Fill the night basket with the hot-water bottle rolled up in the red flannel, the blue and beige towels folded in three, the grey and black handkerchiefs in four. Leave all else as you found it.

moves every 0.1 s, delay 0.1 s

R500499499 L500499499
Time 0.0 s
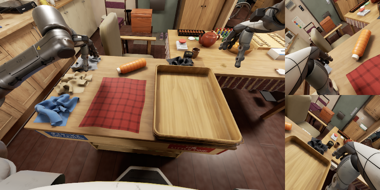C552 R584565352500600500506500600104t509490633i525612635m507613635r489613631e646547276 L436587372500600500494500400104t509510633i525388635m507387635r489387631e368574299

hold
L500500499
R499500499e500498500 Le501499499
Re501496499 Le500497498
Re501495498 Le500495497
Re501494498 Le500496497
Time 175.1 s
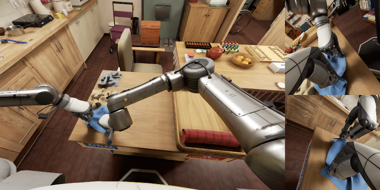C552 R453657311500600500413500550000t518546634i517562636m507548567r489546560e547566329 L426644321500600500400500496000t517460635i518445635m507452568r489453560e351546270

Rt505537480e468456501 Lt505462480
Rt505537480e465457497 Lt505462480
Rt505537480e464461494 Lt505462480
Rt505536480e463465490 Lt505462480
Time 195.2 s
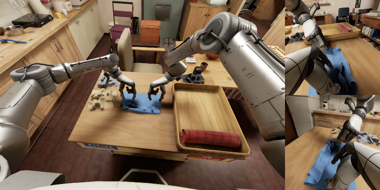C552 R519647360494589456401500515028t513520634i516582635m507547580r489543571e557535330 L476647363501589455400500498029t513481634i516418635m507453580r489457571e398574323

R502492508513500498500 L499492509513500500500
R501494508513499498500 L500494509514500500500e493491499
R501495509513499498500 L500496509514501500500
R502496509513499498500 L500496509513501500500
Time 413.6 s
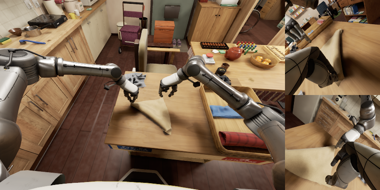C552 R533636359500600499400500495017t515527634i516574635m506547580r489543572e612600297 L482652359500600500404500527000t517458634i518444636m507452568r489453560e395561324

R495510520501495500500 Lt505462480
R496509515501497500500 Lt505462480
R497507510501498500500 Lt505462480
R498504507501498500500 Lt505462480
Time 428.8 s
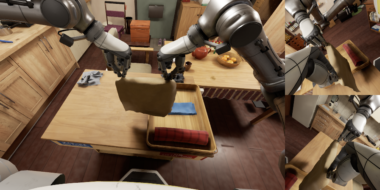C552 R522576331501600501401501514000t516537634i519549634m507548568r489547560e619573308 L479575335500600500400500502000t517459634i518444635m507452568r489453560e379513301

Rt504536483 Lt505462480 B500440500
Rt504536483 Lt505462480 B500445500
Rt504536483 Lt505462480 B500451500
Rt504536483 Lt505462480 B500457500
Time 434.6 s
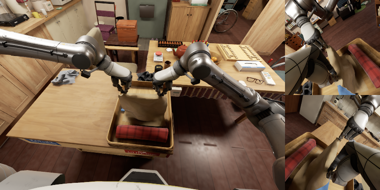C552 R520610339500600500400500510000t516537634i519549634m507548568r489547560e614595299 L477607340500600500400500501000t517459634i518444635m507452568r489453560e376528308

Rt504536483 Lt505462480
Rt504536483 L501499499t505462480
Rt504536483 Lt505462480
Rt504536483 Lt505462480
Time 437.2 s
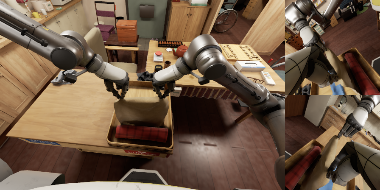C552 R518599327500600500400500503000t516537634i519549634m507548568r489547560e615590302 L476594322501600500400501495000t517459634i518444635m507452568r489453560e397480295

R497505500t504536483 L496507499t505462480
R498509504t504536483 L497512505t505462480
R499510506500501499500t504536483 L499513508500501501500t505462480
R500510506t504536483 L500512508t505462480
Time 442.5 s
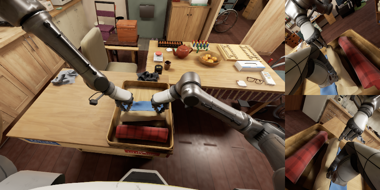C552 R520636329500600500400500508000t516537634i519549634m507548568r489547560e615610285 L477634330500600500400500499000t517459634i518444635m507452568r489453560e418503324

Rt504536483 L500500498t505462480e500502501
Rt504536483 Lt505462480e499502500
Rt504536483 Lt505462480
Rt504536483 Lt505462480
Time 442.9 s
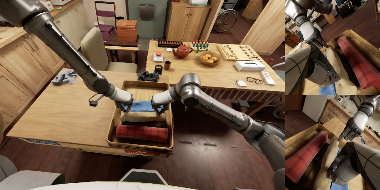C552 R520637329500600500400500508000t516537634i519549634m507548568r489547560e615610285 L477634330500600500400500499000t517459634i518444635m507452568r489453560e419503324

Rt504536483 Lt505462480
Rt504536483 Lt505462480
R500500497500501500500t504536483 L500500498t505462480
R500501496t504536483 L500501497500501500500t505462480
R499502494500501500500t504536483 L500501496500502500500t505462480
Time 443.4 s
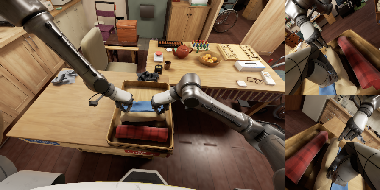C552 R520637329500600500400500509000t516537634i519549634m507548568r489547560e616611284 L477634329500600500400500500000t517459634i518444635m507452568r489453560e419503324

R499503493500502500500t504536483 L500501496500502500500t505462480
R499504492500503500500t504536483 L499502495500502500500t505462480
R499504491t504536483 L499502495500502500500t505462480
R499504492500502500500t504536483 L500502495500502500500t505462480
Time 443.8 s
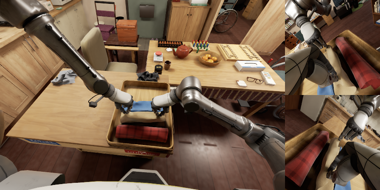C552 R520639326500600500401500512000t516537634i519549634m507548568r489547560e616613281 L477635328500600500400500503000t517459634i518444635m507452568r489453560e419504325

R500503493500502500500t504536483 L500502496500502500500t505462480
R500503494500502500500t504536483 L500501497t505462480
R500502495t504536483 L500500497500501500500t505462480
Rt504536483 Lt505462480
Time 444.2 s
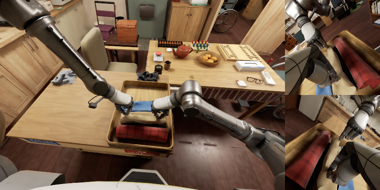C552 R520640323500600500401500514000t516537634i519549634m507548568r489547560e616615279 L477636327500600500400500505000t517459634i518444635m507452568r489453560e419505325

Rt504536483 Lt505462480
Rt504536483 Lt505462480
Rt504536483 Lt505462480
Rt504536483 Lt505462480
Rt504536483 Lt505462480
Rt504536483 Lt505462480
R499500498500500498500t504536483 L500501499t505462480
R498501496500500496500t504536483 L500502499t505462480
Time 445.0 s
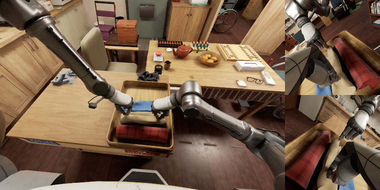C552 R520640323501600500401501514000t516537634i519549634m507548568r489547560e616614279 L477636327500600500400500506000t517459634i518444635m507452568r489453560e419505325

R498502495500499495500t504536483 L500503500500499500500t505462480
R498503495499499493500t504536483 L500503500t505462480
R498502499499499491500t504536483 L500504502500499500500t505462480
R498501503499498490500t504536483 L500505504t505462480
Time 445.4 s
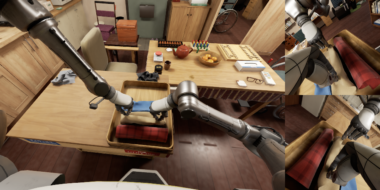C552 R519642322511599499401511513000t516537634i519549634m507548568r489547560e613613284 L477638328500600500400500504000t517459634i518444635m507452568r489453560e420507326

R498501507499499490500t504536483 L500505505501499500500t505462480
R499501510499499490500t504536483 L500505506t505462480
R499501511499499491500t504536483 L500504507500499500500t505462480
R499501511499499492500t504536483 L500504508t505462480
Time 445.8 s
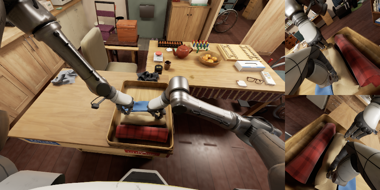C552 R519643326525597497404525511000t516537634i519549634m507548568r489547560e608610293 L477641331500600500400500503000t517459634i518444635m507452568r489453560e419509327

R499500511499499491500t504536483 L500504508t505462480
R499501510499498490500t504536483 L501505508t505462480
R500502510499498491500t504536483 L501506508t505462480
R500502509500498492500t504536483 L500506509t505462480
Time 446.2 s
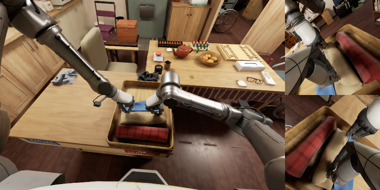C552 R520643331538592496408539508000t516537634i519549634m507548568r489547560e602606300 L478643335500600500400500503000t517459634i518444635m507452568r489453560e417513328

R499502508500499492500t504536483 L500506508t505462480
R499502507500499492500t504536483 L501506508t505462480
R499502507500499491500t504536483 L501507507t505462480
R500503507499499490500t504536483 L500509505t505462480
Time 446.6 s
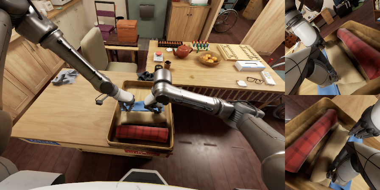C552 R520644335550587497414550506000t516537634i519549634m507548568r489547560e596603306 L478646339500600500400500503000t517459634i518444635m507452568r489453560e415518329

R499504506499499490500t504536483 L501509502t505462480
R499503504500499491500t504536483e487490512 L501510499t505462480
R500502502500500493500t504536483e491488511 L500508497t505462480
R501502501500500495500t504536483e494488510 L500507496t505462480
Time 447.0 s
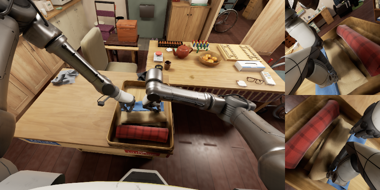C552 R520646337561579496421561505000t516537634i519550634m507548568r489547560e591599311 L478651339500600500400500503000t517459634i518444635m507452568r489453560e416522330

R501502500500500496500t504536483e495492507 L501505496t505462480
R501501500500500497500t504536483 L501504497t505462480
Rt504536483 Lt505462480
Rt504536483 Lt505462480
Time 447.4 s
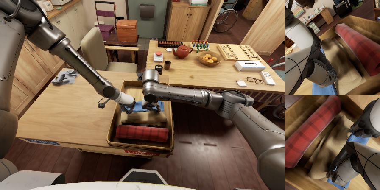C552 R520647338564576496424564505000t516537634i519550634m507548568r489547560e589597313 L478653338500600500400500503000t517459634i518444635m507452568r489453560e418523331

Rt504536483 Lt505462480
Rt504536483 Lt505462480
Rt504536483 Lt505462480
Rt504536483 Lt505462480
Rt504536483 Lt505462480
R501498497t504536483 Lt505462480
R501496495t504536483e502492504 L501499499t505462480
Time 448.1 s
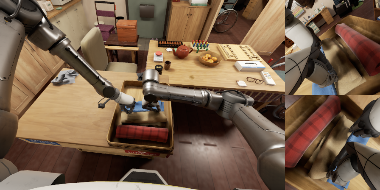C552 R520646337564577496424564505000t516537634i519550634m507548568r489547560e589597313 L478653338500600500400500503000t517459634i518444635m507452568r489453560e418523331

R500494493t504536483e504487506 L503499498t505462480
R501493492t504536483e504488505 L504498498t505462480
R501493489t504536483e504493502 L504498498t505462480
R502493487499500500500t504536483 L505499498t505462480
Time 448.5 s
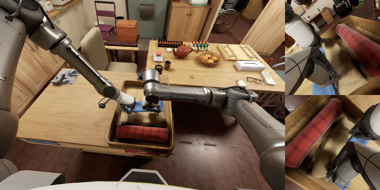C552 R520644334564577496424564505000t516537634i519550634m507548568r489547560e591592314 L479652338500600500400500503000t517459634i518444635m507452568r489453560e419522331

R502494486t504536483 L505499498t505462480
R502495485t504536483e505495501 L506499498t505462480
R502497484t504536483e506487504 L506499498t505462480
R502497485t504536483e505489503 L506499498t505462480
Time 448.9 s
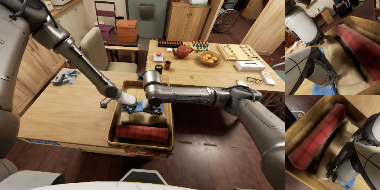C552 R521642328564576496424564505000t516537634i519550634m507548568r489547560e593590315 L482652338500600500400500503000t517459634i518444635m507452568r489453560e422522332

R502497485500500500500t504536483e504496500 L506499498t505462480
R502499485t504536483 L505500498t505462480
R501501488t504536483 L504499498t505462480
R501503491t504536483 L503499498t505462480
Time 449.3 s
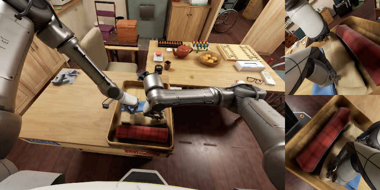C552 R522642322564577496424564505000t516537634i519550634m507548568r489547560e595589314 L484652338500600500400500503000t517459634i518444635m507452568r489453560e425522332

R500504493t504536483 L502499499t505462480
R500503495t504536483 Lt505462480
R500502497t504536483 Lt505462480
Rt504536483 Lt505462480
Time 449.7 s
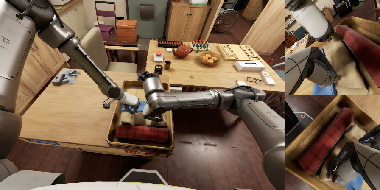C552 R522644321564576496424564505000t516537634i519550634m507548568r489547560e595591314 L484652338500600500400500503000t517459634i518444635m507452568r489453560e426522332

Rt504536483 Lt505462480
Rt504536483 Lt505462480
Rt504536483 Lt505462480
R501499501t504536483 Lt505462480
R502500504500500499500t504536483 L501500498t505462480
R502501506t504536483 Lt505462480
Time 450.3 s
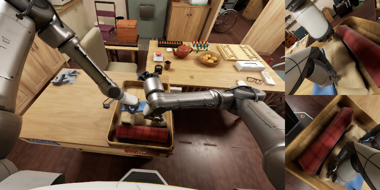C552 R522644322565576496424565505000t516537634i519550634m507548568r489547560e595590314 L484652337500600500400500503000t517459634i518444635m507452568r489453560e426522333

R503502508500500498500t504536483 Lt505462480
R504502511t504536483 Lt505462480
R504503512500499498500t504536483 Lt505462480
R504503513500499498500t504536483 L501499499t505462480
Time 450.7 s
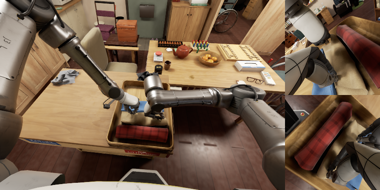C552 R524645326567574496426567504000t516537634i519550634m507548568r489547560e595589314 L484652337500600500400500503000t517459634i518444635m507452568r489453560e426522333

R503503512500500498500t504536483 Lt505462480
R503503511501500498500t504536483 Lt505462480
R502503509501500498500t504536483 Lt505462480
R501502506t504536483 Lt505462480
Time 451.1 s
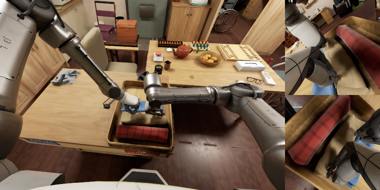C552 R525647332569572496428569504000t516537634i519550634m507548568r489547560e593588315 L485652337500600500400500503000t517459634i518444635m507452568r489453560e426521333

R501501504t504536483 L501499498t505462480
R501500502t504536483 Lt505462480
R501500500t504536483 Lt505462480
Rt504536483 Lt505462480
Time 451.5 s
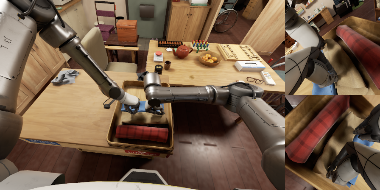C552 R525647333569572496428569504000t516537634i519550634m507548568r489547560e593588316 L485652337500600500400500503000t517459634i518444635m507452568r489453560e427521333

Rt504536483 Lt505462480
Rt504536483 Lt505462480
R500500500500500501500t504536483 Lt505462480
R500502502500500502500t504536483 L500499499t505462480
R501503503500500504500t504536483 L499499500t505462480
R501504504501500506500t504536483 Lt505462480
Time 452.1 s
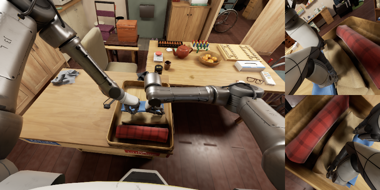C552 R525648334568574496426568504000t516537634i519550634m507548568r489547560e594589315 L485652337500600500400500503000t517459634i518444635m507452568r489453560e426521333

R500505504501500509500t504536483 L498500500t505462480
R499506503501500512500t504536483 L497500500t505462480
R498505502501500511500t504536483 L496500500t505462480
R497503500501500510500t504536483 L496499500t505462480
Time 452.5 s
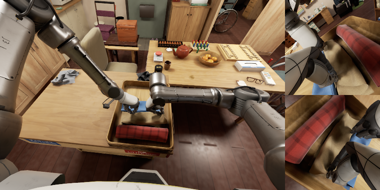C552 R525651336556583497418556505000t516537634i519549634m507548568r489547560e600592311 L484653338500600500400500503000t517459634i518444635m507452568r489453560e424522332

R498501500501500508500t504536483 L497499499t505462480
R499500500500500505500t504536483i507467478 L498500499t505462480
R499500499500500503500t504536483 L498500499t505462480
Rt504536483 Lt505462480
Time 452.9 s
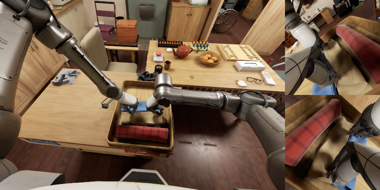C552 R523652336548588497412548505000t516537634i519549634m507548568r489547560e603593308 L482653338500600500400500503000t517459634i518444635m507452568r489453560e423522332

Rt504536483 Lt505462480
Rt504536483 Lt505462480
Rt504535484 Lt505462481i508536479
Rt503529488i505475485m500500502r500499501 Lt504470486i506528485m500500502r500501502
Rt501512496i501498497m500499506r500498505 Lt501490495i502507495m500501506r500503506
Rt499496500i498518502m500497509r500497510 Lt499508499i499488499m500502509r500502507
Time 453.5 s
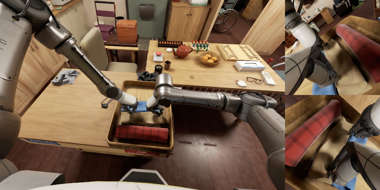C552 R523652336547588497412547505000t516537634i519550634m507548569r489546561e603593308 L482653338500600500400500503000t517459634i518444635m507452569r489454562e423522332

Rt499492501i497522502m500498508 Lt498512500i498484500m500500507r500501506
Rt498490501i496521501m500500506r500499505 Lt497515501i497483501m500500502r500501506
Rt499495501i498508500m500500502r500500502 Lt499507501i499493501m500500502r500501504
Ri500501500m500501502 Lt500501500m499500502
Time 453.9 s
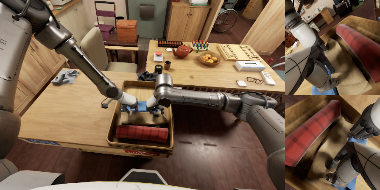C552 R523652336547588497412547505014t515530634i516573635m507546579r489543571e603593308 L482653338500600500400500503015t515471634i516427635m507453577r489456570e423522332

Lt500499500
Li500501500m500500502
Ri500499500
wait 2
R500497499 L501497498
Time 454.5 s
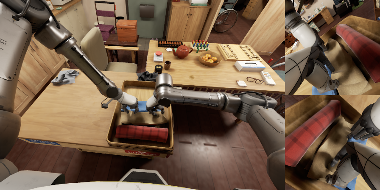C552 R523652336547588497412547505014t515529635i517572635m507547580r489543571e603593308 L482653338500600500400500503014t515471634i517428635m507453580r489457571e423522332

R501495499 L501494498
R501492499500500501500 L501491499
R501489499500500502500 L501489499
R500487499500500504500 L500488498500500502500
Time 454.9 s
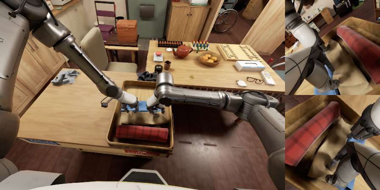C552 R524649336546589497411546505014t515529635i517572635m507547580r489543571e604592308 L482649338500600500400500503014t515471634i517428635m507453580r489457571e423519331

R499485499501500507500 L500487498500500504500
R499487499501501508500 L501487499500500505500
R499489499500501508500 L501489499501500505500
R499491499500500507500 L499493499501500505500
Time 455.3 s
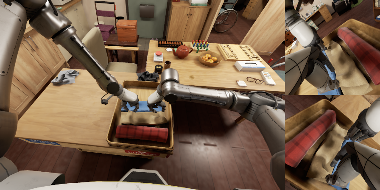C552 R522644336536593497407536506014t515529635i517572635m507547580r489543571e608591306 L482645338494600500400494503014t515471634i517428635m507453580r489457571e430511330

R499493500501500505500 L499495499500500504500
R499496500501500503500
hold
hold
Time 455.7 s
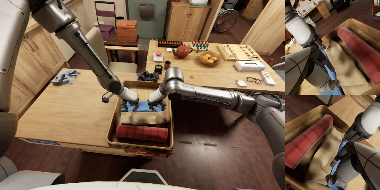C552 R522642336531595498405531506014t515529635i517572635m507547580r489543571e611591304 L482643338490599500401490503014t515471634i517428635m507453580r489457571e433509329

hold
R501501498499500499500t501502500i500499500 L499500499500500502500i500501500
R502503498499500498500t501506500i500496500 L498502499500499504500t501496500i500504500
R504505499500500497500i500495500 L497503500501500505500t501493500i500508500
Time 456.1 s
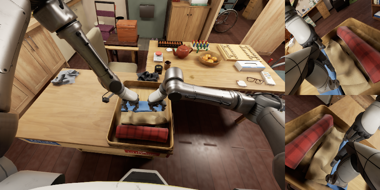C552 R523643336532595497406532506011t515532635i517571636m507547580r489543571e610591304 L481644338487599500401487502012t515470634i517429636m507453580r489457571e436508329

R505506499500499496500t501505500i500495500 L497505500501500506500t501491500i500505500
R505508498500499495500t501505500i500495500 L496507500500500506500t501497500i501506500
R504509498500500495500t500502500 L495508500500500506500t501497500
R504510499500500496500t501509497i502490497m500500499r500500499 L495509501501500505500t500493498i501509497m500500499r500500499
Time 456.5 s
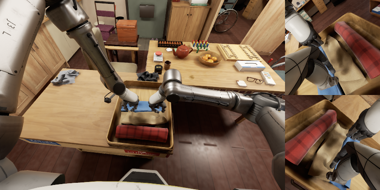C552 R525647336539592498408539505002t516538635i517564636m507547580r489543571e609592305 L479647339479598500402479502002t516463634i517437636m507453580r489457571e446508329

R504511499t500501500i500498500m499500500r499500500 L496509500501500503500t500501500i500501500m499500500r500499500
R503511499t500505499i500495499m500500499r500500499 L496509499t500501500i499500500r500500501
R502510499t501512496i502489496m500500497r500501497 L497509499500500501500t500492497i501508497m500500499r500500499
R501508499500500500500t500498501i500502501m500500501r500500501 L498507499t500501501i500499501m500500501r500501500
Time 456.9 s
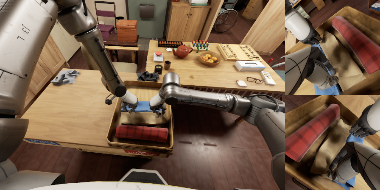C552 R527652336540592497409540505000t518544633i518557634m507547579r489544570e609594304 L477651339476597501403476502000t517459633i518442634m506453580r489456571e450511330

R500506499m500500501 L498506499t499500500i500500501m501500500
R500505499 L498505499t500492498i501508497m500500498r500500498
R499504499 L499503499t500501501i500498500m500499500r500499500
Lm500500501r500500501
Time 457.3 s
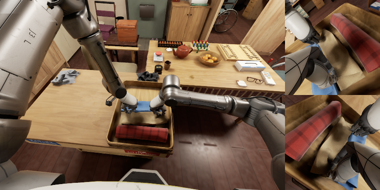C552 R527654336540592497409540505000t517540635i518561636m507547580r489543572e609595303 L477654339475597501403475502000t517457633i518443634m507453579r489457570e451513331

hold
Ri499502500
hold
Ri499503501
R501500499i499503501 L499500499
R501500499500500499500 L498500499
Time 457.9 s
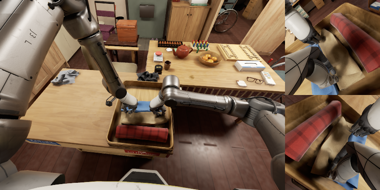C552 R527654336540592497409540505000t517539635i517561635m507547580r489543572e609595303 L477654339475597501403475502000t517460634i518439635m507453580r489457572e451513331

R502500499i499503501 L496500499
R502500499 L495499499
R503500499500500499500i499503500 L495499499e490503502
R504500499 L494499499500500501500e489504502
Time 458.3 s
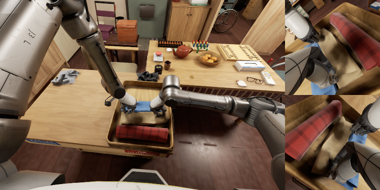C552 R528654336541591497409541505000t517539635i517562636m507547580r489543572e609595303 L475654339475597501403475502000t517460634i518439635m507453580r489457572e449513331

R504500499500501499500 L494500499
R504500499 L494500499
R504500499500500499500 L494499499500500501500
R504500499500500498500 L494499499
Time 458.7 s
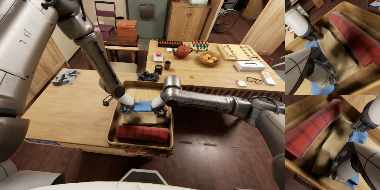C552 R529654336542591497409542505000t517539635i517563635m507547580r489543572e610594303 L472654339474597501403474502000t517460634i518439635m507453580r489457572e446513332

R504500499 L494499499
R503500500 L494500499
R503500500 L495500499500500501500
R502500499500500499500 L496500499
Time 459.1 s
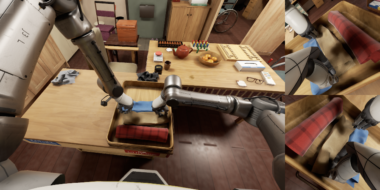C552 R531654336543590497410543506000t517539635i517563635m507547580r489543572e611594303 L470654339473596501404473502000t517460634i518439635m507453580r489457572e445513332

R502500499i499501501 L498499499e493503501
L498499498
hold
hold
